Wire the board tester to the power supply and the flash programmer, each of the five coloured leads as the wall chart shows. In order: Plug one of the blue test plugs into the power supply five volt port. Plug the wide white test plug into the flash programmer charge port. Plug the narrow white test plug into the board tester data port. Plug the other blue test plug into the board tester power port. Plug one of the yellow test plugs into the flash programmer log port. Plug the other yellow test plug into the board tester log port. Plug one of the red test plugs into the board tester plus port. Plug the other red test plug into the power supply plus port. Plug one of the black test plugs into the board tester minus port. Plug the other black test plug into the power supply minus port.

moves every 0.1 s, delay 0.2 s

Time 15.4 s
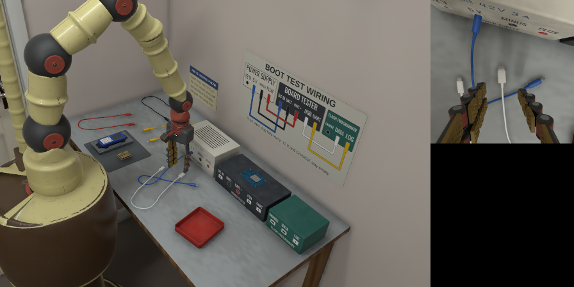C536 R485746551500600500583500444050e442586521

R501523501
R501527500
R500524499
R499516499
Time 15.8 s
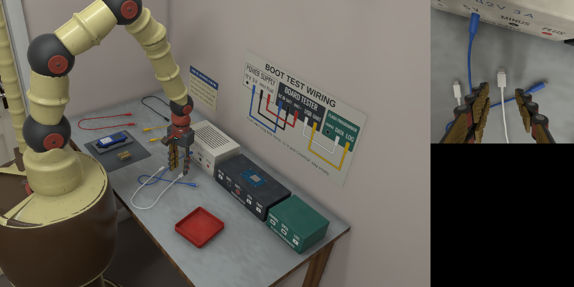C536 R485752552500600499583500444038e445589524

R499506499
hold
R499499498501500499469
R500499499
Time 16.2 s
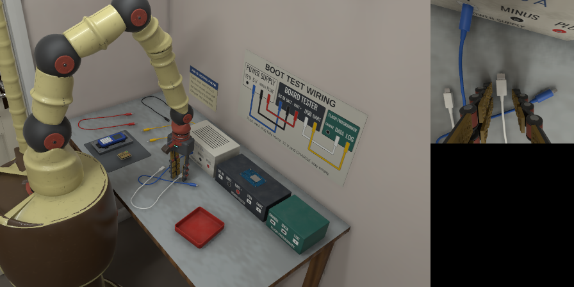C536 R485759552500600499583500444031e449594527

hold
hold
hold
hold
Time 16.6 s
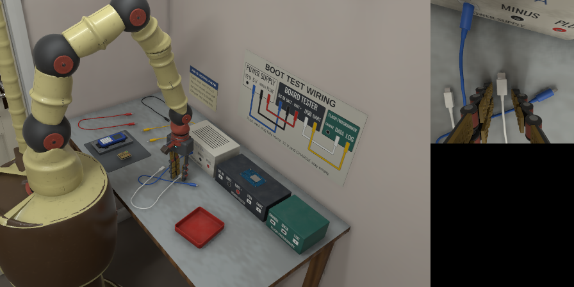C536 R485759552500600500583500444027e449594527

hold
hold
hold
hold
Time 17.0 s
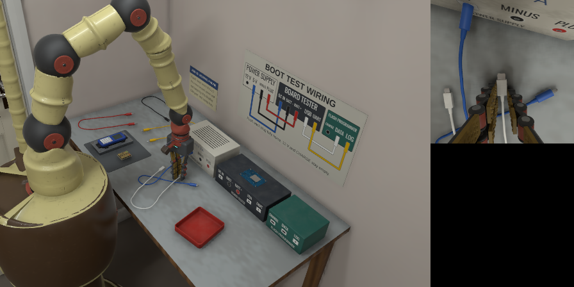C536 R485760552500600500583500444015e449594527

R500490497
R501479494
R505464487500501500500
R508453479
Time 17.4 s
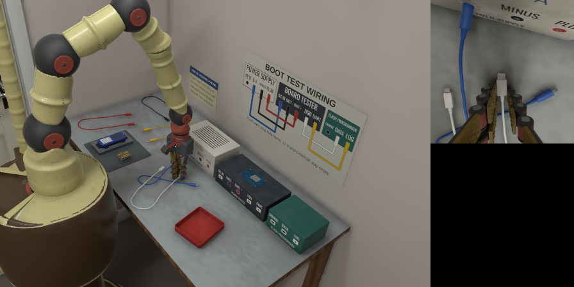C536 R485759552500600500583500444015e449594526

R515446471500502500500
R520446463499502501500
R528453456499503501500
R534462451499503500500
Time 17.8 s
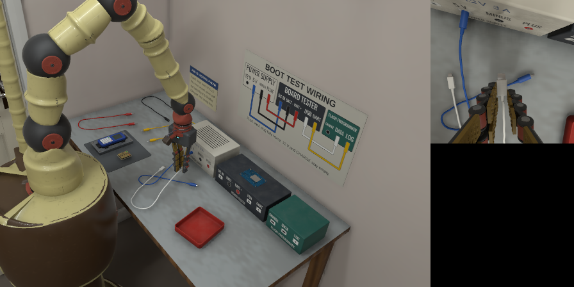C536 R488742545501600501582500443015e440583516

R539472447499504500500
R541476445498504500500
R541479444498504500500
R542479444498504499500
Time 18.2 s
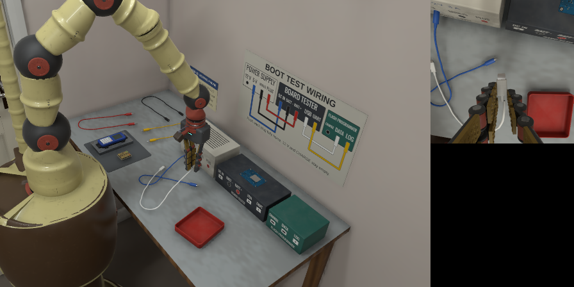C536 R501726526500600502580501439015e437576503

R541479444499504499500
R541478445499503499500
R541479445499503500500
R541479445498504500500
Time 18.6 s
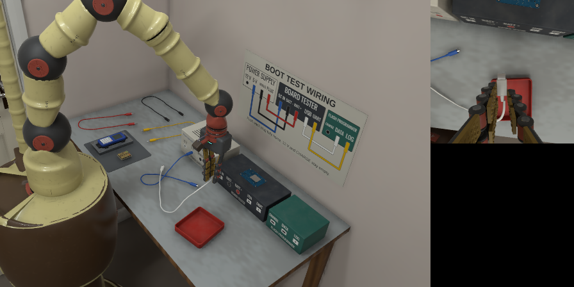C536 R517719504500600501576501435015e441576494

R541479445498504500500
R541478446499504499500
R541478446499504499500
R541479446499504499500
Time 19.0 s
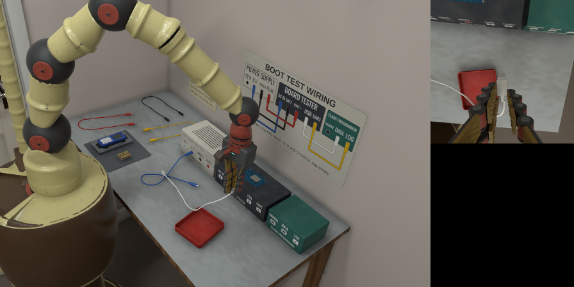C536 R533711482499600501573501431015e448579486

R541483447499503499500
R540492452499503499500
R532518473499504499500
R522544497499504499500
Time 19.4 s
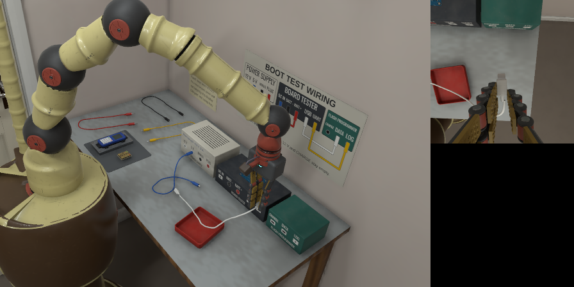C536 R549703460500600501569501428015e458584477

R511561517499503499500
R506562526499503499500
R503560529
R505556528500502499500
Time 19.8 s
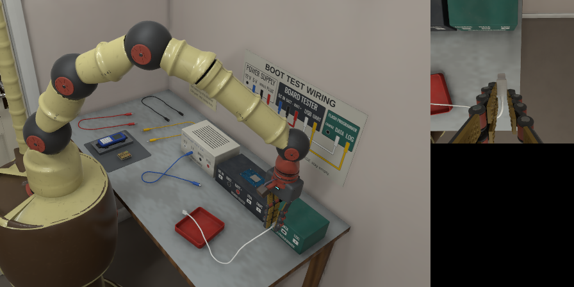C536 R560717455499600501566501425015e470595473

R507550527
R509544526
R509533523
R507521517
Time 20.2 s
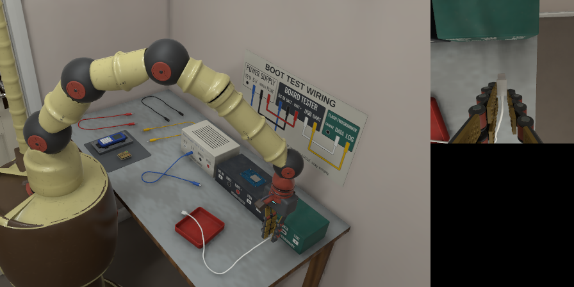C536 R563742467499600500563501423015e482609478

R504509510
hold
R498498501500501499500
R498498500
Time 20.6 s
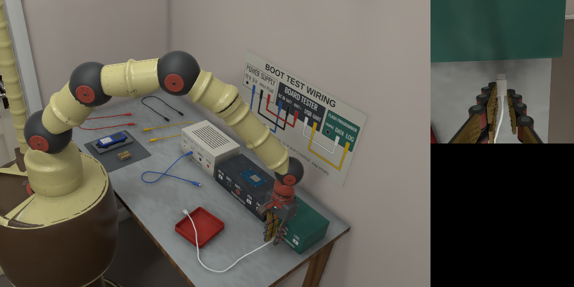C536 R567750472500600500563500423015e485614480

hold
hold
hold
hold
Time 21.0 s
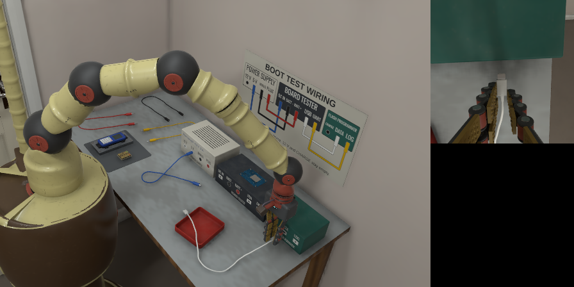C536 R566750472500600500563500422015e485613480

R498498501
hold
R498497501
R498497501
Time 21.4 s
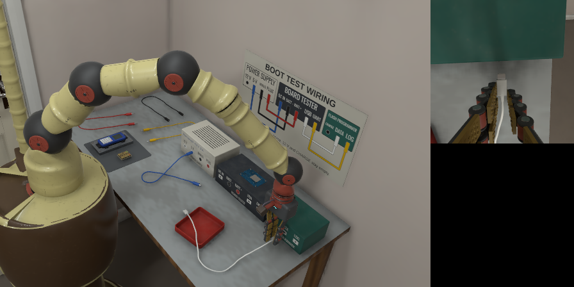C536 R566750472500600500563500422015e485613480

hold
hold
R500498502
R501497504
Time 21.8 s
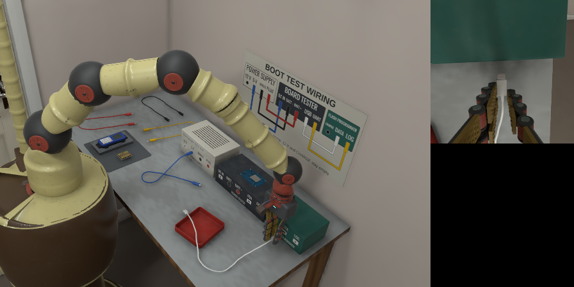C536 R566750473500600500563500422015e485613480

R501497505
R501497505
R503498506
R505498507
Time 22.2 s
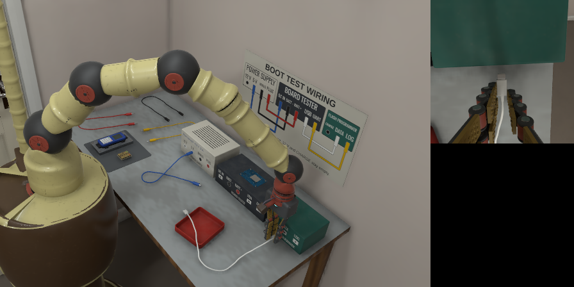C536 R567750474500600500563500422015e485613481

R506498507
R506498507
R507498507
R506498507
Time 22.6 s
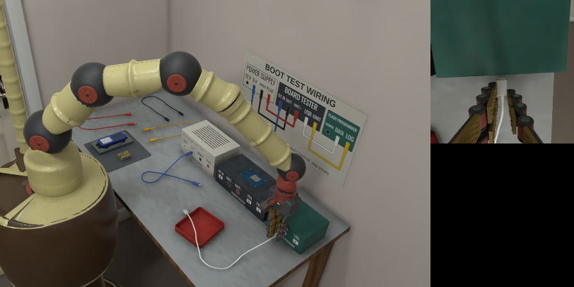C536 R569750476500600500563500422015e486615482

R508497508500500500500
R511496509500500500500
R511497509502500498500
R510499509504500494500
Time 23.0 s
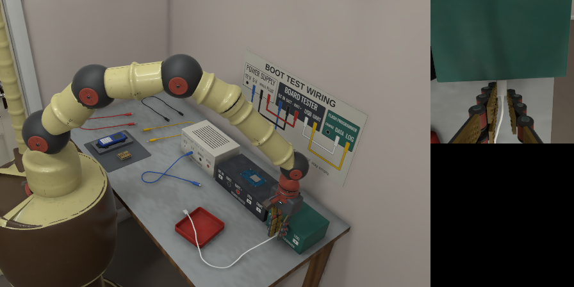C536 R570750477497600499563501422015e488617483

R507498506503500494500
R504495504501500496500
R502494502500500498500
R501495502
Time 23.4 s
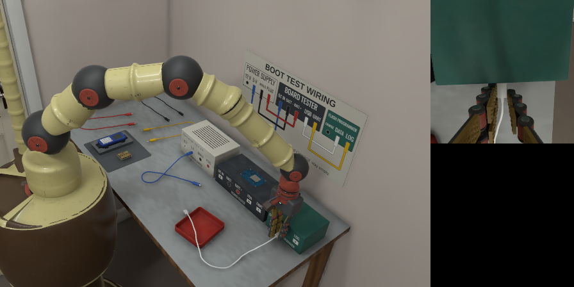C536 R571751478499600500563501423015e488618483

R501495502
hold
hold
R498496500
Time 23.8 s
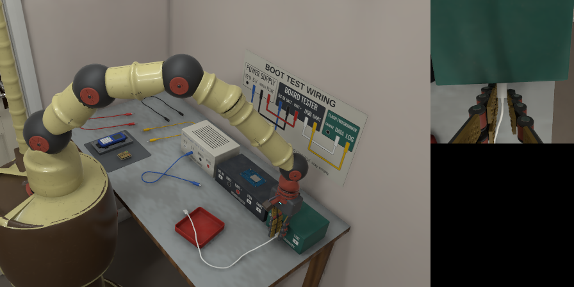C536 R571751478499600499563500423015e488617483

R496498498
R495498497
hold
R498498499
hold
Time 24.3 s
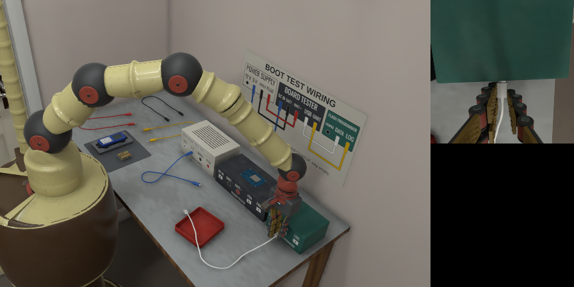C536 R570751477500600500563500423015e487616482

hold
hold
hold
R501498502
R504498504
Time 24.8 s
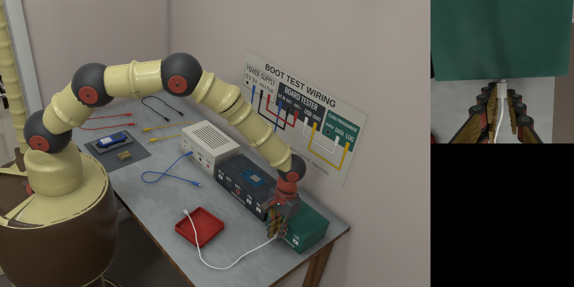C536 R570751477500600500563500423015e486616482

R506498506
R505498506500500500500
R505497505
R503496503501500499510
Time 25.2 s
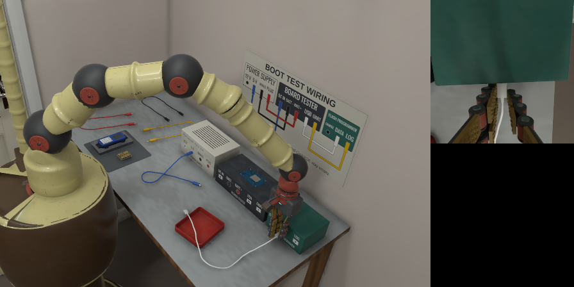C536 R571751478499600500563500422015e487617483

R502496503501500499506
hold
R502496503500500498500
hold
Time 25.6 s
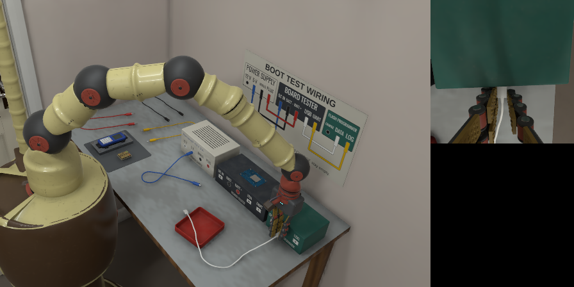C536 R572751478499600500563501422016e488618483

hold
R498498498
R496498497
R495499497
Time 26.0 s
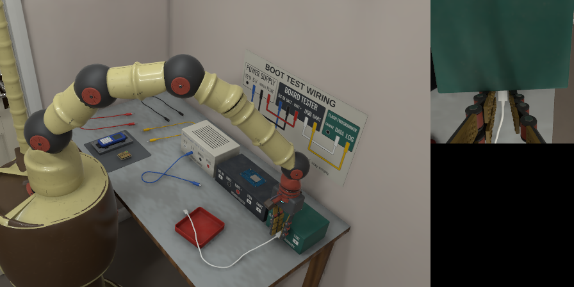C536 R572751479500600500563500423021e488617484

R495499498
hold
hold
R499498500500500500479
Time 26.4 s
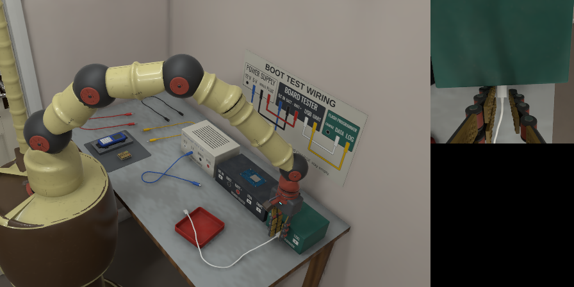C536 R571751478500600500563500422021e487617483

hold
hold
hold
hold
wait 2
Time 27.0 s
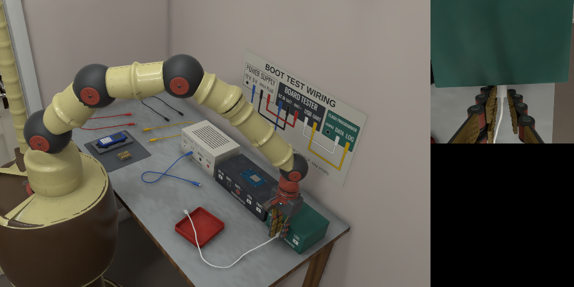C536 R571751478500600500563500422016e487617483

hold
hold
hold
R501497502500499500500
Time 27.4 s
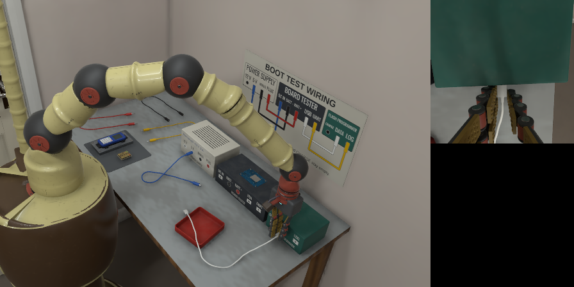C536 R571751478500600500563500422015e487617483

R503497504
R505496505499499501500
R506495506499499501500
R506497506501499498500
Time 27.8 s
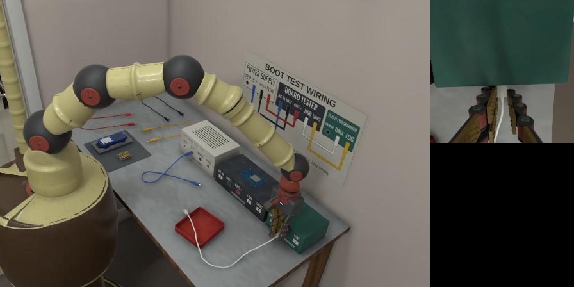C536 R571751478499600500564501423015e488617483

R505498505503500495500
R500498501
R498497499500500499500
R496497498
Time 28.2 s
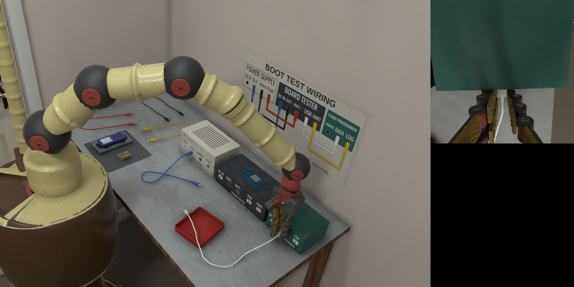C536 R572751479500600500564500423015e488618483

R495498498
R495498497
hold
hold
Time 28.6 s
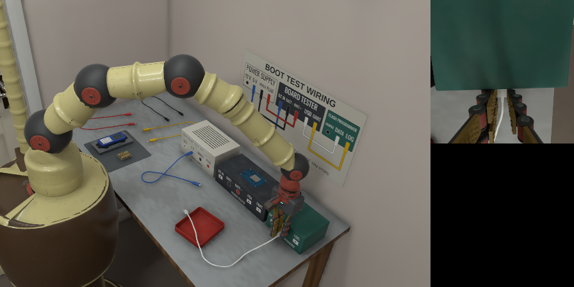C536 R572751479500600500564500423015e488617483

hold
R498497500
R501497503500501501500
R503496505499501501500
R505496506
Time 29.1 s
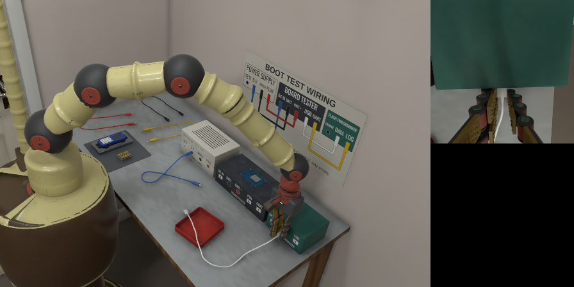C536 R572751478500600500564500423015e488617483

R506496506501500498500
R505497504502500497500
R503497503
R501497501500500498500
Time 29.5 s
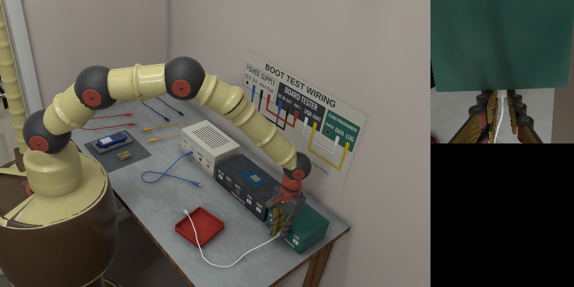C536 R572751479498600499564501423015e489619484

R499497500500500499500
R498498499
hold
hold
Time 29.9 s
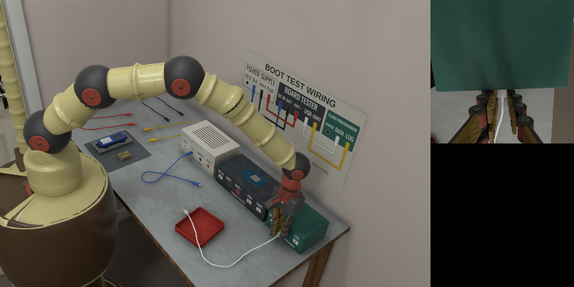C536 R572751479499600499564500423015e488618484

R498498500500500500514
hold
hold
hold
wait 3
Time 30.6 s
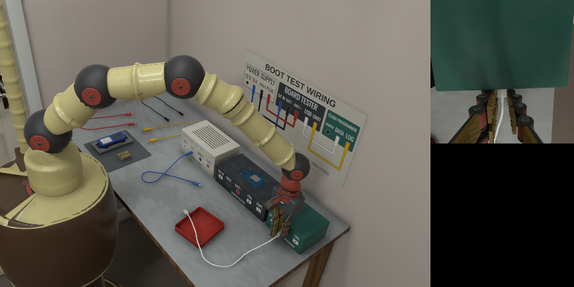C536 R572751479499600500564500423016e488618483

hold
hold
hold
R498494500
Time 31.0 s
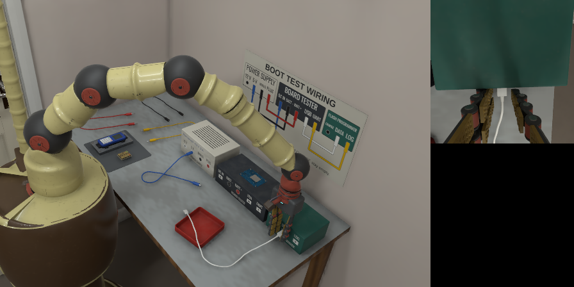C536 R572751478499600500564500423029e488618483

R497486499
R489478497
R476472495500499499500
R460472498500493500521
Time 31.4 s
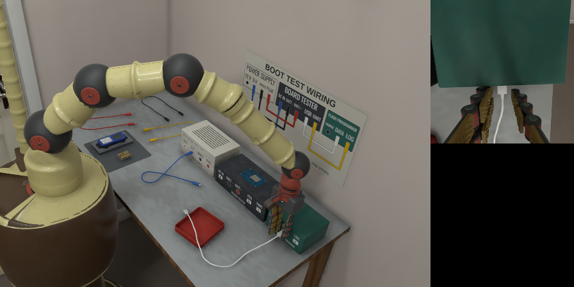C536 R572748478500600500564500423029e487616483

R448475505500485500500
R441484513500476501500
R439493520500470501500
R440498524500467501500
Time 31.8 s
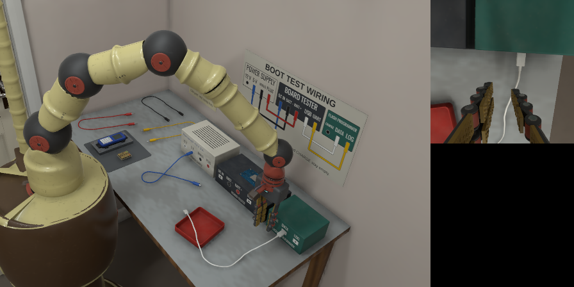C536 R555739479501600500574499432029e476602483

R439500526500466501500
R439498525500467501500
R439498525500467501500
R440499525500467501500
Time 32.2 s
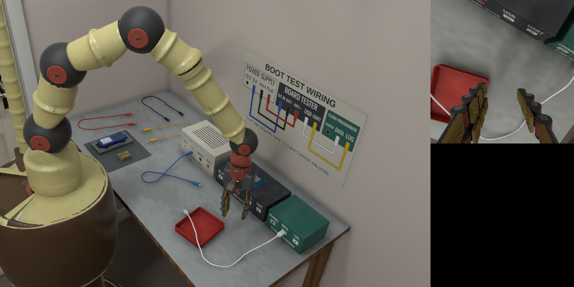C536 R532738488501600500596499471050e463591488

R440502525500466501500
R444506523500470501500
R451513519500477501500
R463517514500486501500e500501509
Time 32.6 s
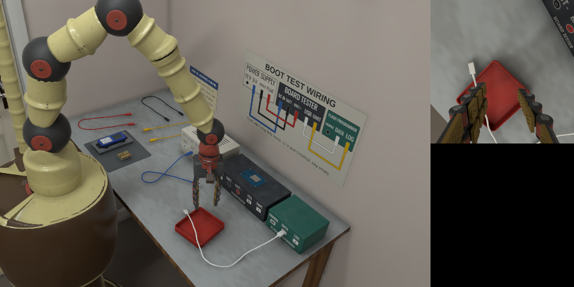C536 R508739499501600500599499517050e449583493

R476517508501493501500
R488511504
hold
R498500500500500500500
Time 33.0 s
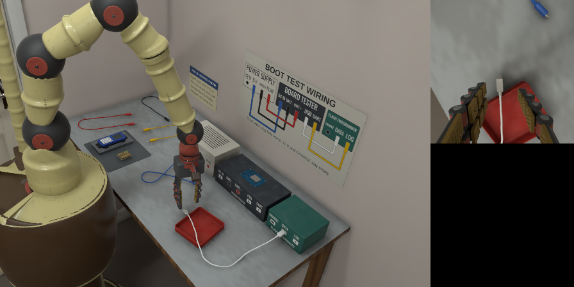C536 R495745504500600500594500535050e446583496

hold
hold
hold
hold
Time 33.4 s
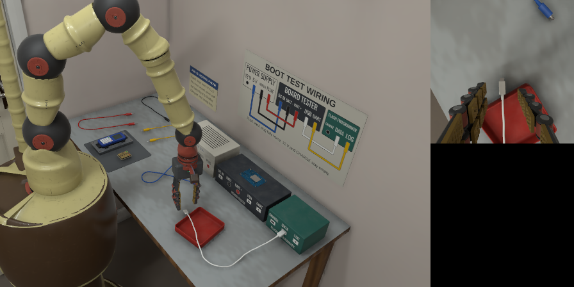C536 R494746504500600500594500535050e447583497

R500499499
hold
hold
hold
R499498499500500500468
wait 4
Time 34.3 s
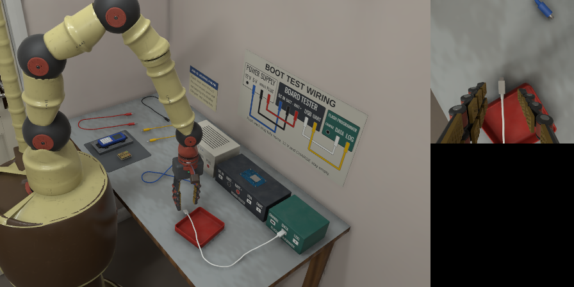C536 R494746504500600500594500535050e447583497

hold
hold
hold
hold
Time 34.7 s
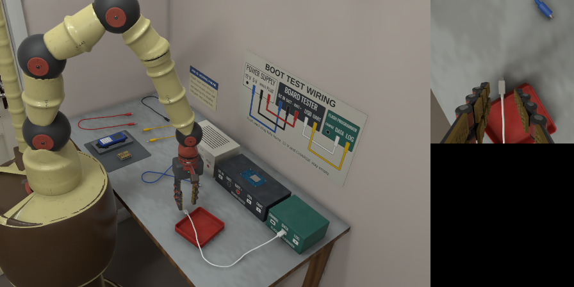C536 R494746504500600500594500535035e447583497

hold
R499502500
R499509500
R499515499
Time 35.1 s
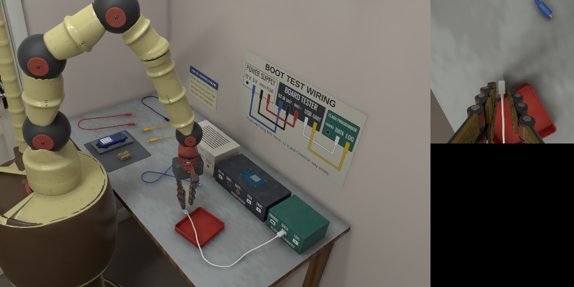C536 R494746504500600500594500535018e447583497

R499519499
R500518499
R499515500
R499509500
